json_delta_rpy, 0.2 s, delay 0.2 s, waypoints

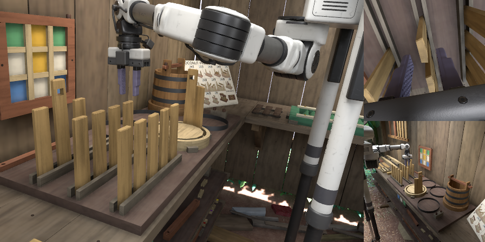R 676 127 252, -5 0 -100, -100 4 5, 33. Base. Camera 277 889 430, 28 -92 -29, -94 -32 10

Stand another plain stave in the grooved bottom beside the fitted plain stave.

{"arm": {"position": {"x": 1.7, "y": 0.4, "z": -4.0}, "rotation": {"roll": 0.0, "pitch": -0.2, "yaw": -0.6}}, "base": {"forward": 0.5, "left": 0.1, "turn_left": 0.0}}
